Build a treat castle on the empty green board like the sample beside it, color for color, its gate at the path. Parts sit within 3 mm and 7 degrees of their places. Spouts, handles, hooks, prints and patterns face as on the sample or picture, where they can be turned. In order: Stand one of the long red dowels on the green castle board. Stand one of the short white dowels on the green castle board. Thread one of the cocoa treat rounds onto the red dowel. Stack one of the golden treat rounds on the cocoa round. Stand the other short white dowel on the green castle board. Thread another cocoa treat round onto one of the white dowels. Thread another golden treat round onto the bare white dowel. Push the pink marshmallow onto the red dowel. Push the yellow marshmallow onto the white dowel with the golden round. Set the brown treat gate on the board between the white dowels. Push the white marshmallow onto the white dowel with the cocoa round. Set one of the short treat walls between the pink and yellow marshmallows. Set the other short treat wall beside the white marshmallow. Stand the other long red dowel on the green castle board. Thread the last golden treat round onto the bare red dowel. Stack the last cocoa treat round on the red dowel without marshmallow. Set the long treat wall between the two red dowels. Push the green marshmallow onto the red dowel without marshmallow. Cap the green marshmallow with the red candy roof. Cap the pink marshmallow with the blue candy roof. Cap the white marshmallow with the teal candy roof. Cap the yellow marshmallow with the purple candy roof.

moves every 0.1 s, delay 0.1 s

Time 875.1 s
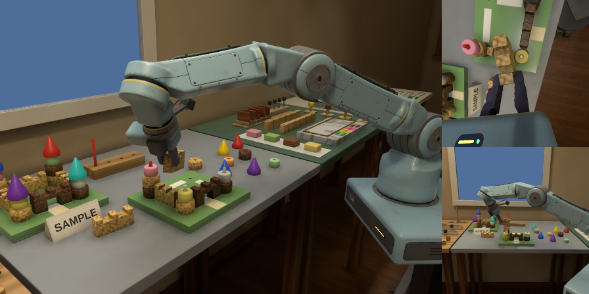C519 R478572434518589543592500462020e545525441

R506500516500519500500
R506499516501519500500
R506500516501518499500
R505500516501519499500e495500515
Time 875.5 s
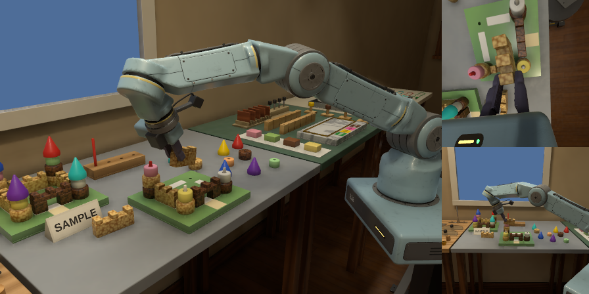C519 R480572440528588538580501440020e544524444

R505500516501519499500
R505500516501519499500
R505501514501519499500
R504500515501518498500
